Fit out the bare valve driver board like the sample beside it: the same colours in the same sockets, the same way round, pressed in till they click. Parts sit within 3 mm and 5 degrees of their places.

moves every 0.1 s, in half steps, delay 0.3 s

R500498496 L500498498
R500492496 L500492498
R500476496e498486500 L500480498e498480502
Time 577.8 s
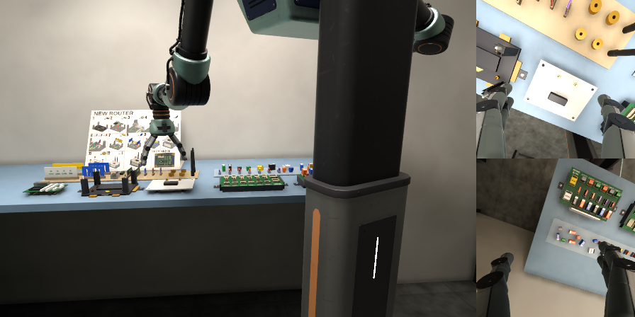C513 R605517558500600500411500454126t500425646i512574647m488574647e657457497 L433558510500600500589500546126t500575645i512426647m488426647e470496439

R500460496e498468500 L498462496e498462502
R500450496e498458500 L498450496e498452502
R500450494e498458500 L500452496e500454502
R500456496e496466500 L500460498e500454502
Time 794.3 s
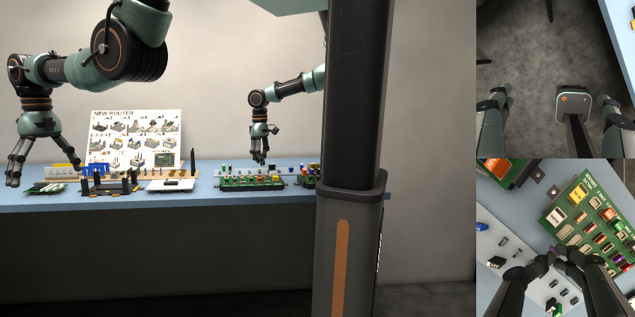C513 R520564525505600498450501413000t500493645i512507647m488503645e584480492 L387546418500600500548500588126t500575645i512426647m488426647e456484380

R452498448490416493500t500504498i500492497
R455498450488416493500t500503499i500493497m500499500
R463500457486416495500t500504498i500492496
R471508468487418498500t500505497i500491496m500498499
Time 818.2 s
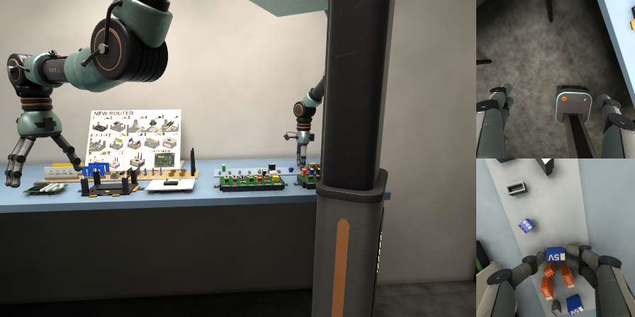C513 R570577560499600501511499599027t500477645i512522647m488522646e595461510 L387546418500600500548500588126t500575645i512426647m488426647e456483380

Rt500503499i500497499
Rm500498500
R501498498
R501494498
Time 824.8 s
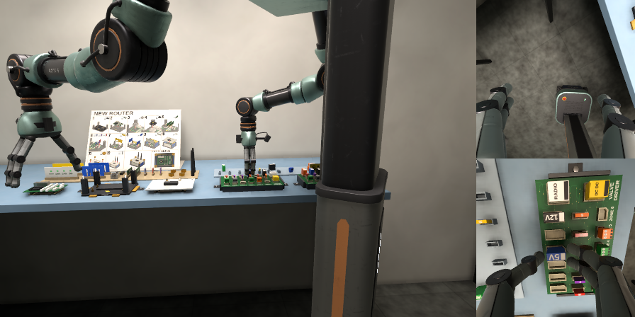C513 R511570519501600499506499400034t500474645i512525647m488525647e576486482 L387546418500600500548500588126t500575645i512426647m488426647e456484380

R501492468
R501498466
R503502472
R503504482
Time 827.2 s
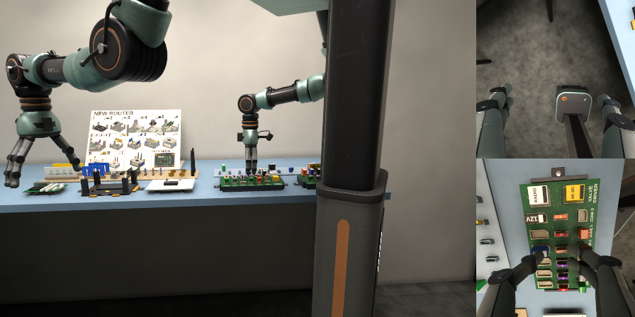C513 R512568512500600502506502400029t500476647i512522647m488522647e580486476 L386546418500600500548500588126t500575645i512426647m488426647e456483380

R590496556499538502500i500499500
R610498571500552500500
R616500576500560500500
R619500578500564500500
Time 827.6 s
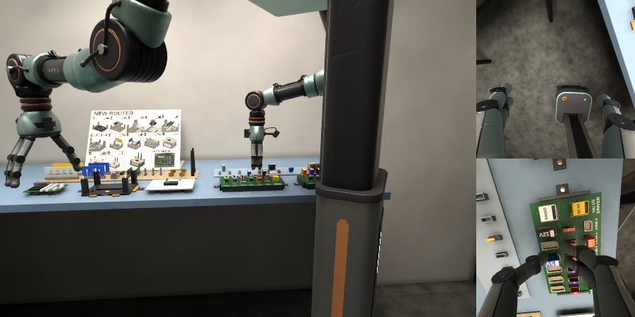C513 R523566519499600501490501401022t500481645i512519647m488519647e591478488 L387546418500600500548500588126t500575645i512426647m488426647e456484380

R619498578499566502500
R614498574499564502500
R614498574500564500500
R613506573500560500500
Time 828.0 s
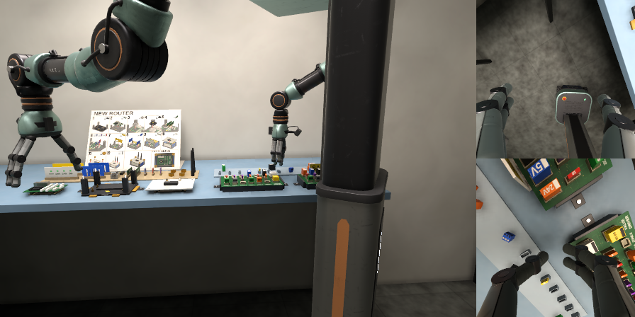C513 R547566536499600501447500415021t500480645i512519647m488519647e602457506 L387546418500600500548500588126t500575645i512426647m488426647e456483380

R606518568502550501500
R583526553502536501500
R553526533500522500500
R525518514500510500500
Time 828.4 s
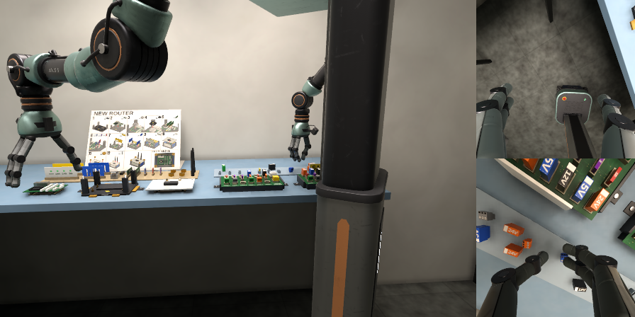C513 R570568552499600501417500444021t500480645i512519647m488519647e603447514 L387546418500600500548500588126t500575645i512426647m488426647e456483380

R509508502501502498500
hold
hold
hold
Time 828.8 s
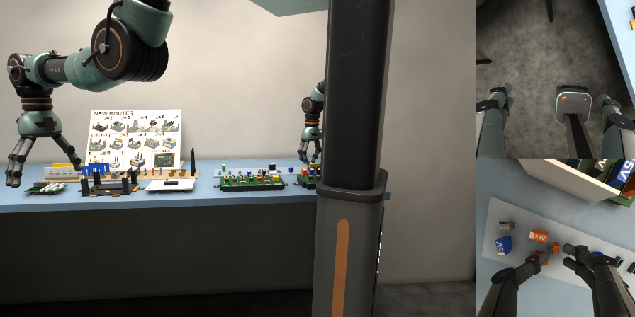C513 R578572557499600501412499453021t500480645i512519647m488519647e601452511 L387546418500600500548500588126t500575645i512426647m488426647e456483380

hold
hold
hold
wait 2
R501500496500504500500
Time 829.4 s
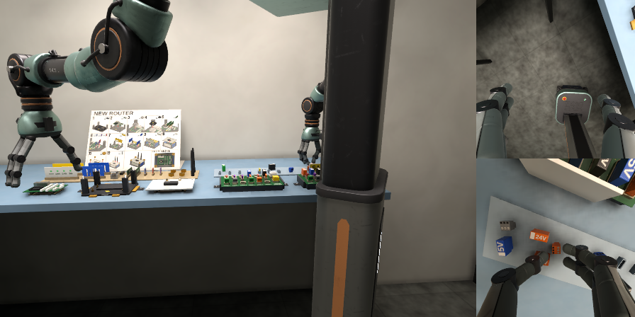C513 R578572557500600501412500453021t500480645i512519647m488519647e601452511 L387546418500600500548500588126t500575645i512426647m488426647e456483380

R501504496500506500500
R500512497500508500500
R501518498500508500500
R501518498
R501516496t500504500i500496500m500496500
R500510497t500505500i500495500m500495500
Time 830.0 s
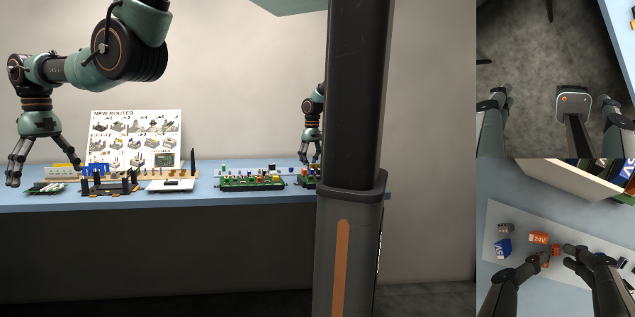C513 R578574557500600501410500457021t500480645i512519647m488519647e600455510 L387546418500600500548500588126t500575645i512426647m488426647e456483380

R500506497m500495500
R501502498t500504500i500495500m500495500
Rt500503499i500498499m500498499
Rt500505498i500496499m500497499
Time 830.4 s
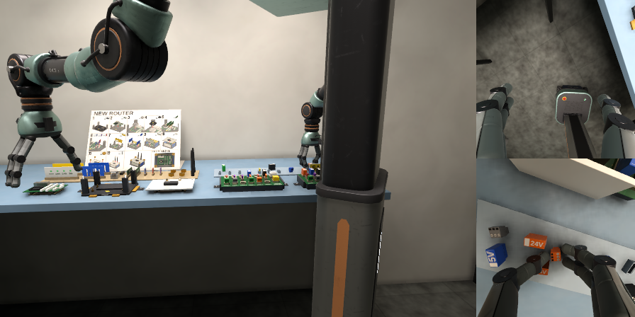C513 R578578556500600501409500458015t500484645i512515647m488516647e598459508 L387546418500600500548500588126t500575645i512426647m488426647e456483380

hold
Rt500505498i500496499m500496499
hold
R501494498
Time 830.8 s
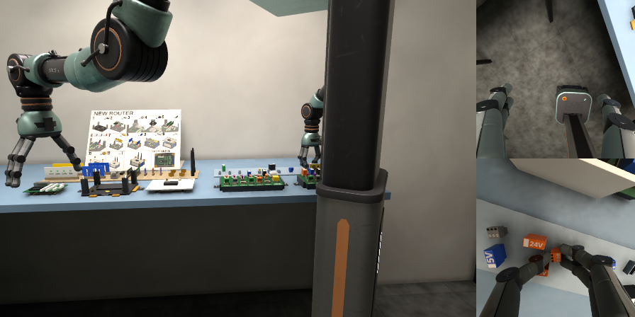C513 R578578556500600501409500458011t500486645i512514646m488514646e598459508 L387546418500600500548500588126t500575645i512426647m488426647e456483380

R501480498
R500462497502502501500
R493442492502506501500
R483434482500514500500
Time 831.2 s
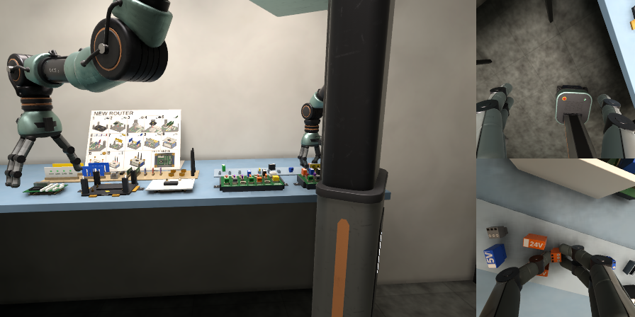C513 R578577556500600501409500458010t500486645i512513647m488513646e599457509 L387546418500600500548500588126t500575645i512426647m488426647e456483380

R458450463500532500500
R437476444499548502500
R423492436499558502500
R416496429500566500500
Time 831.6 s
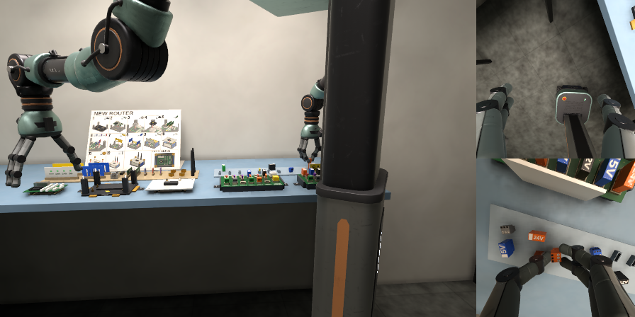C513 R575566554500600501406500465010t500486645i512513647m488513646e603442516 L387546418500600500548500588126t500575645i512426647m488426647e456483380

R411498425502570501500
R403498419500576503500
R396498416500580503500
R393498413500582503500
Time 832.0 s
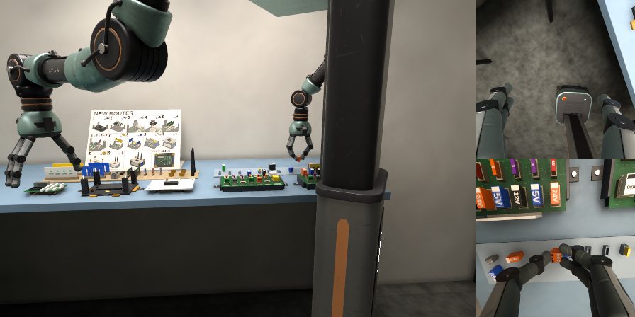C513 R559565541500600502400500506010t500486645i512513647m488513646e604448511 L387546418500600500548500588126t500575645i512426647m488426647e456483380

R393498413502584501500
R393498413502582501500
R394498414500580503500
R397498414500580503500
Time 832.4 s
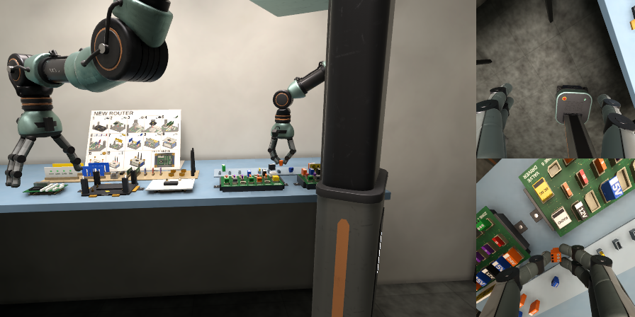C513 R537565524499600502420498559010t500486645i512513647m488513646e599468493 L387546418500600500548500588126t500575645i512426647m488426647e456483380

R402502418500578503500
R419514431502564501500
R444526452502544501500
R472528474502524501500
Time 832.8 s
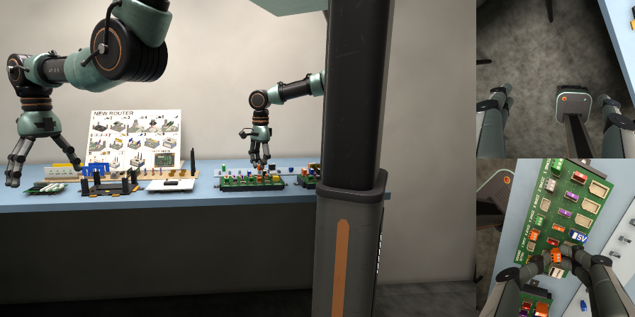C513 R515565507500600503465497594010t500486645i512513647m488513646e582486469 L387546418500600500548500588126t500575645i512426647m488426647e456483380

R492522491
hold
R503502500
hold
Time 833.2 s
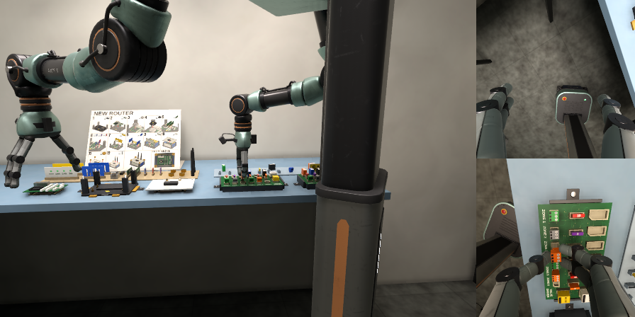C513 R505570498500600504493496600010t500486645i512513647m488513646e572490459 L386546418500600500548500588126t500575645i512426647m488426647e456484380

hold
hold
hold
hold
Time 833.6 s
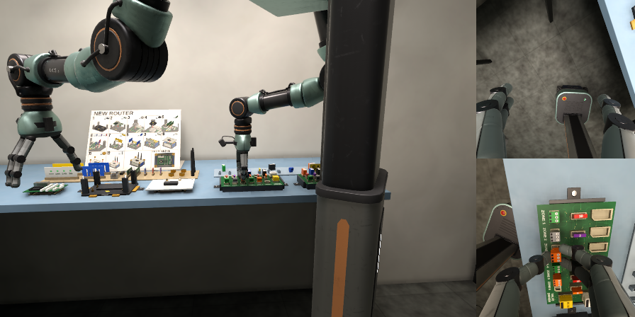C513 R505571498500600504493496600010t500486645i512513647m488513646e572490459 L387546418500600500548500588126t500575645i512426647m488426647e456484380

hold
hold
R502498501
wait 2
R501500498500502500500
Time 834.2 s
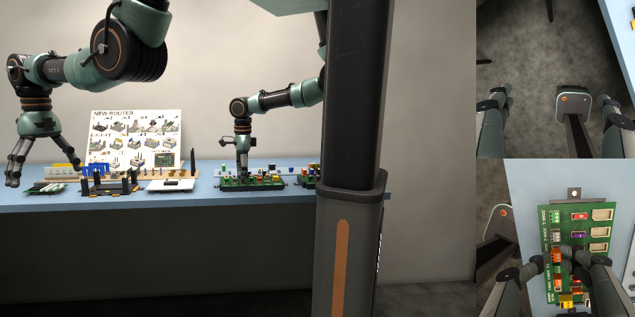C513 R505571498500600504492496600010t500486645i512513647m488513646e572490459 L387546418500600500548500588126t500575645i512426647m488426647e456484380

R503502500500504500500
hold
R500502500499502502500
R500504500499502502500
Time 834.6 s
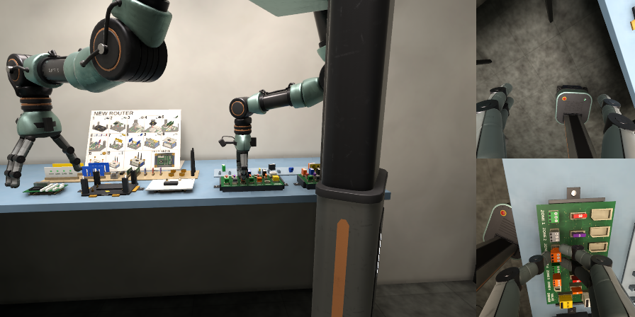C513 R505571498500600504494496600010t500486645i512513647m488513646e572490459 L387546418500600500548500588126t500575645i512426647m488426647e456484380

R500506500
R500504500
R501502498
R504500498
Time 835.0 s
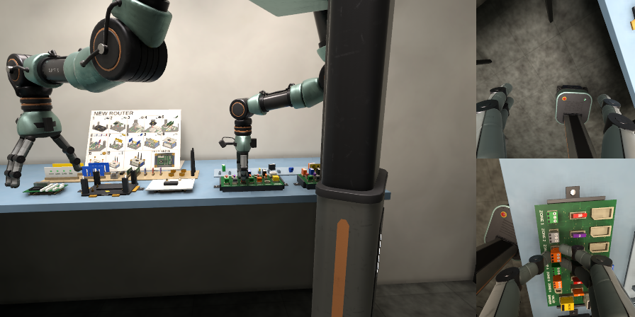C513 R505572499500600504495496600010t500486645i512513647m488513646e572490460 L387546418500600500548500588126t500575645i512426647m488426647e456484380

R504502498
hold
R501500498
hold
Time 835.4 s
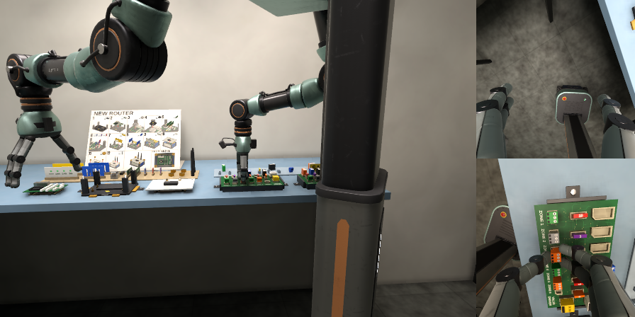C513 R505573498500600504495496600010t500486645i512513647m488513646e572490460 L387546418500600500548500588126t500575645i512426647m488426647e456483380

R500502500
hold
hold
hold
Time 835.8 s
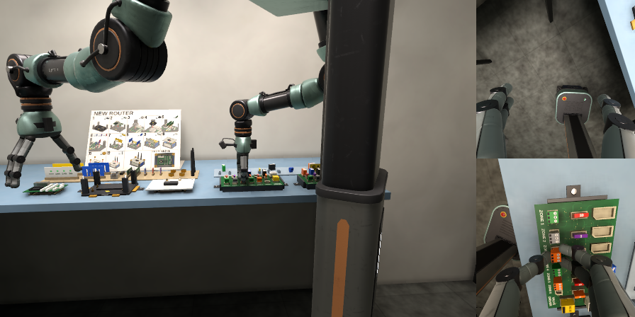C513 R505573498500600504495496600010t500486645i512513647m488513646e572490460 L387546418500600500548500588126t500575645i512426647m488426647e456484380

hold
hold
Rt500504499i500495498m500496498
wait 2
Rt500502499i500498499m500498499
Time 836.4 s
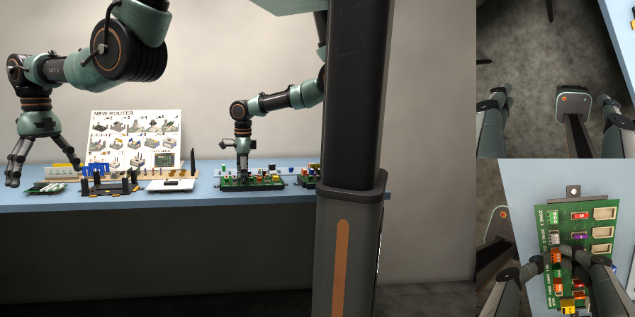C513 R505573498500600504495496600010t500486645i512513647m488513646e571490460 L387546418500600500548500588126t500575645i512426647m488426647e456483380

Rt500501499i500501500m500500501
Rt500499499i500502500m500502500
Rt500498500i500503500m500503500
Rt500497500i500504500m500504500
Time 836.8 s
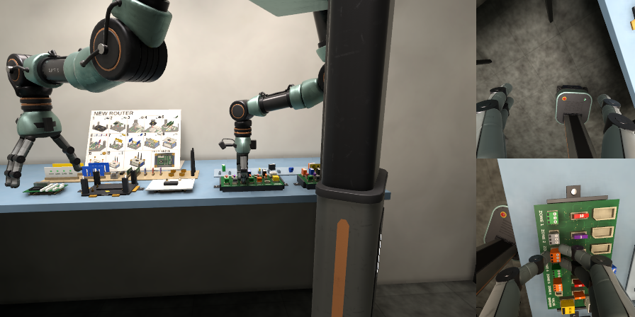C513 R505573498500600504495496600011t500485645i512513646m488513646e571490460 L387546418500600500548500588126t500575645i512426647m488426647e456483380

Rt500497500
Rt500498500i500503500m500503500
hold
R504496498t500499500
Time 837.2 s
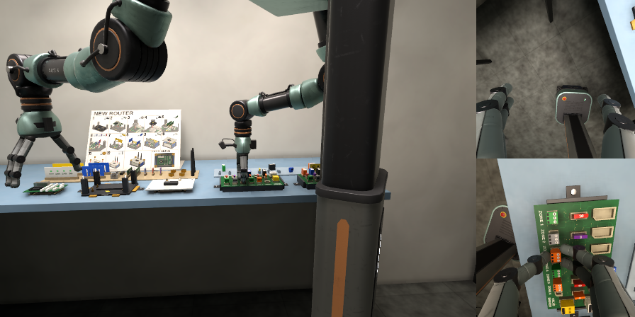C513 R505573499500600504495496600016t500483645i512516646m488516646e571490460 L387546418500600500548500588126t500575645i512426647m488426647e456483380

R504490498498500499500
R503484500497500500500
R500478500496500502500
R501478506
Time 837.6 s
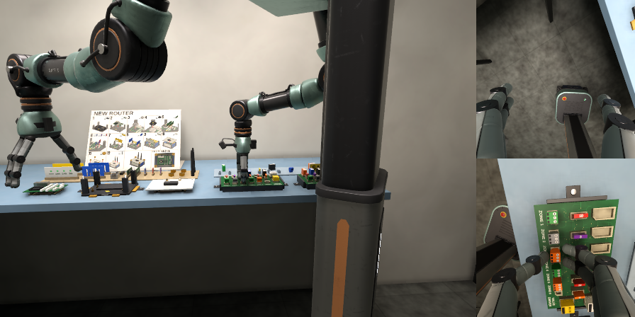C513 R505572498500600503495497600020t500481645i512518646m488518646e572490460 L387546418500600500548500588126t500575645i512426647m488426647e456484380

R501484516
R501492521498500499500
R500498523
R501502518
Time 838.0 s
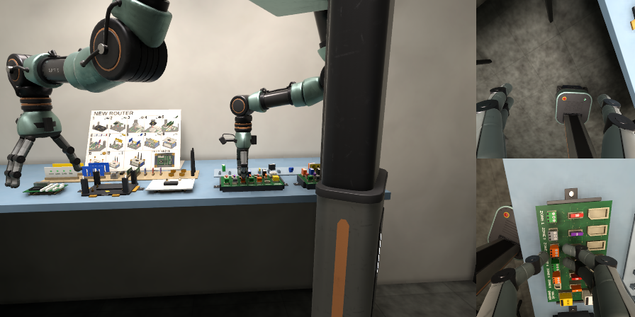C513 R505569500499600501495498600021t500481645i512518646m488518646e573490463 L387546418500600500548500588126t500575645i512426647m488426647e456484380

R502504511
R503508502
R504514498
R505520496
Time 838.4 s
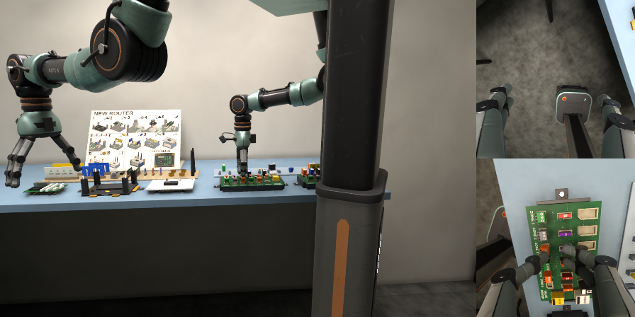C513 R505569504500600501495499600021t500481645i512518646m488518646e573490467 L387546418500600500548500588126t500575645i512426647m488426647e456484380

R510528497t500498501
R511530498t500495503
R511530498t500491505
R512530501t500489507
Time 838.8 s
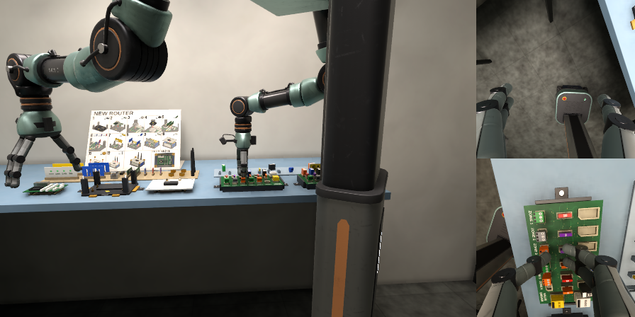C513 R505571503499600500495499600014t500487641i512518646m488518646e572490467 L387546417500600500548500588126t500575645i512426647m488426647e456483380

R511528506t500486508
Rt500484509
R511524506t500482509
R508518503t500481509
